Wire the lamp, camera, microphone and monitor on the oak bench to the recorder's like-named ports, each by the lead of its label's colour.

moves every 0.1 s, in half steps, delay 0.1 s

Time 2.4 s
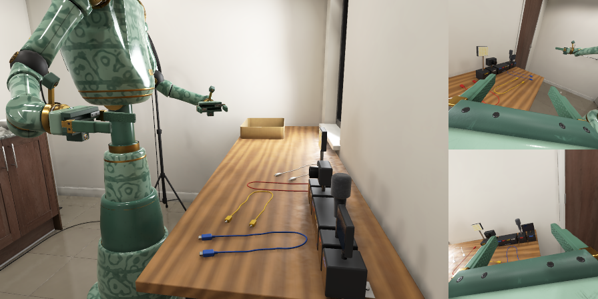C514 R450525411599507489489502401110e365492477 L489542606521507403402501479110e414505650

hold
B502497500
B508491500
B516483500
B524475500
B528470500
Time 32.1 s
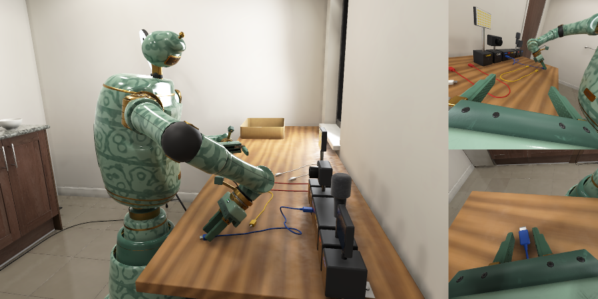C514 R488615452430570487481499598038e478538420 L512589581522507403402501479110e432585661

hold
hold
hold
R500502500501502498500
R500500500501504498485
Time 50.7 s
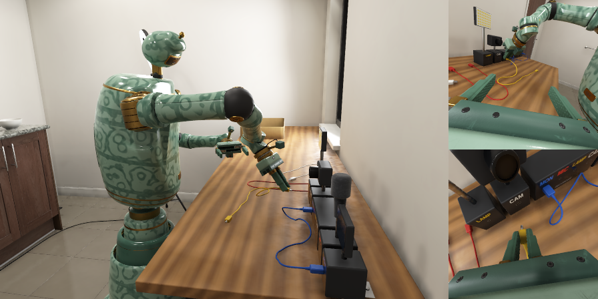C514 R557601507553580471452500412015e512522462 L512589582522507403402501479110e432585661

R515502553501464498500
R524510549501466498500
R535518535502472501500
R544526512502486501500
R543524498
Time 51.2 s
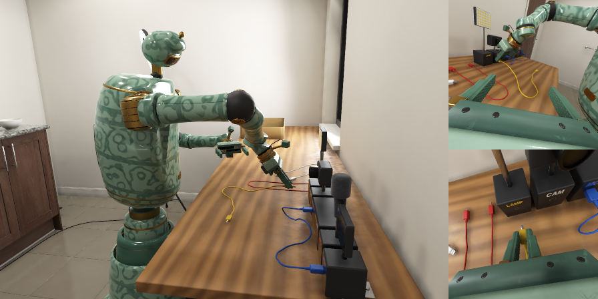C514 R564604519559580488480500402015e513524465 L512589582522507403402501479110e432585661

R530514493501498498500
R518504494
R511498497
R505498499
R503498499
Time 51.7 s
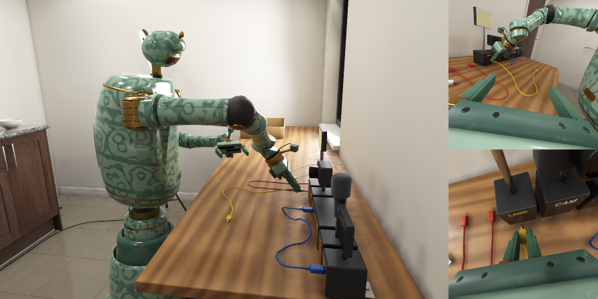C514 R570606518559580489481500402015e513528466 L512589582521507403402501479110e432585661

hold
hold
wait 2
R507500497500502500500
R514498497
R515498498498502499500
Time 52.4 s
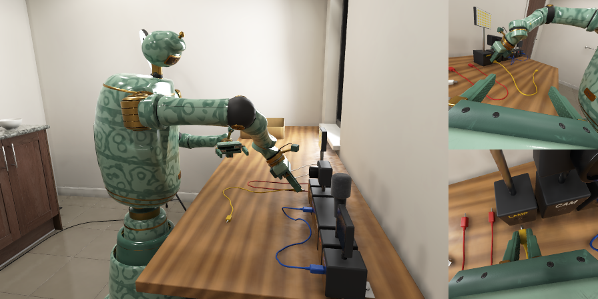C514 R571606518559580488481500402015e513528466 L512589582521507403402501479110e432585661

R514500497
R509500496
R508498498
R511498497
R512500496
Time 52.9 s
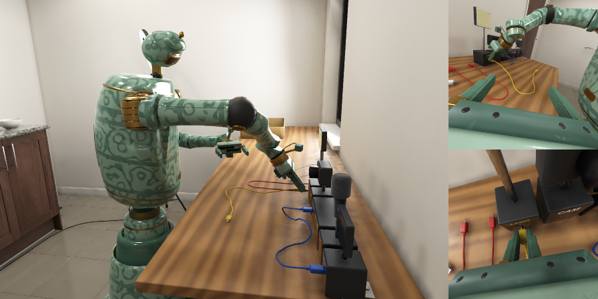C514 R574606518559580488480500402015e513529467 L512589582522507403402501479110e432585661

R509500496
R508500495501500498500
hold
hold
R515502495
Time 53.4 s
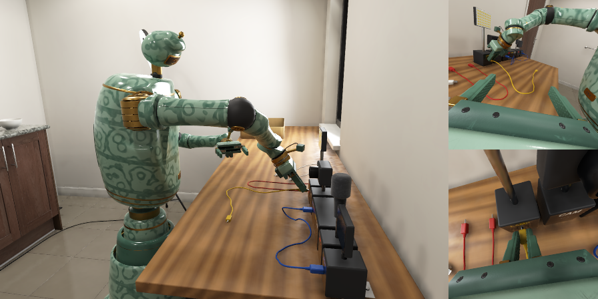C514 R575606518559580488480500402015e513529467 L512589582522507403402501479110e432585661

R523502493
R522502495
hold
hold
R507500497
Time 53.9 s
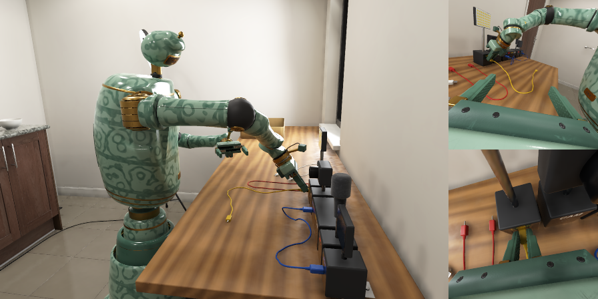C514 R576606517559580488480500402015e513529467 L511589582521507403402501479110e432585661

R499500497
R497498498
hold
hold
R498498499500500500516
R501498498
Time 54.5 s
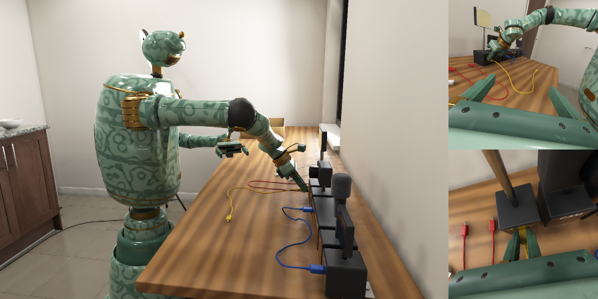C514 R576606517559580488480500402015e513529467 L512589582522507403402501478110e432585661

hold
hold
hold
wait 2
R486476503500506500500e501474505
R469452505499510502500
